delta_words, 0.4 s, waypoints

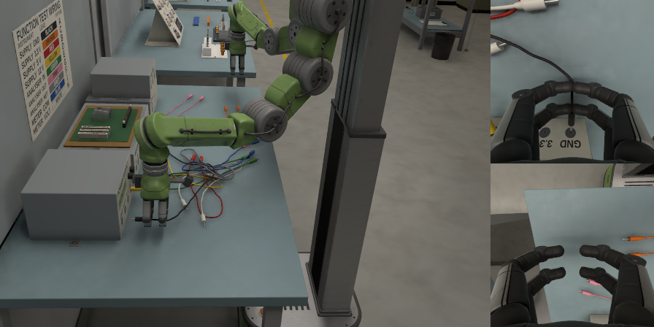R -3 687 1992, 0 100 0, 6 0 -100, 20, tips 18 -18 131, 18 18 130, -18 18 130, -18 -18 130. L -188 747 1010, -2 100 -1, 6 -1 -100, 0, tips 18 7 131, 18 -7 132, -18 -8 131, -18 8 130. Base. Camera 781, 2 49 87, 100 -5 0

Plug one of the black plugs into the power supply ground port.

R right 0 cw 1 open 1t500500500i500500500m500500500r500500500 L left 20 down 6 ccw 1t500489492i500518487m500515490r500485490 B500500500
